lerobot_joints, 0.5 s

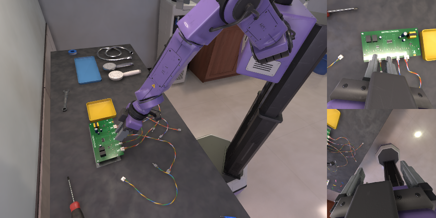R joints 141 2 70 76 108 109 -150, 419 69 1243, 0 0 -100, 0 -100 0, 94. L joints 142 42 -21 108 27 13 -54, 470 538 885, 45 24 -86, 48 -87 0, 23. Torso joints 795. Camera 207 893 1421, 21 -70 -68, -93 -36 8
{"right_j1.pos": 141.1, "right_j2.pos": 1.8, "right_j3.pos": 69.9, "right_j4.pos": 76.5, "right_j5.pos": 108.3, "right_j6.pos": 109.0, "right_j7.pos": -150.2, "right_grip.pos": 100, "left_j1.pos": 142.3, "left_j2.pos": 41.8, "left_j3.pos": -21.5, "left_j4.pos": 108.0, "left_j5.pos": 27.5, "left_j6.pos": 13.2, "left_j7.pos": -54.2, "left_grip.pos": 24, "t1.pos": 795.2}

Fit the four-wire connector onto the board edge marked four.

{"right_j1.pos": 141.0, "right_j2.pos": 1.6, "right_j3.pos": 69.8, "right_j4.pos": 76.2, "right_j5.pos": 108.3, "right_j6.pos": 109.1, "right_j7.pos": -150.4, "right_grip.pos": 100, "left_j1.pos": 169.3, "left_j2.pos": 65.9, "left_j3.pos": -48.0, "left_j4.pos": 90.4, "left_j5.pos": 10.2, "left_j6.pos": -22.4, "left_j7.pos": -76.0, "left_grip.pos": 24, "t1.pos": 795.2}
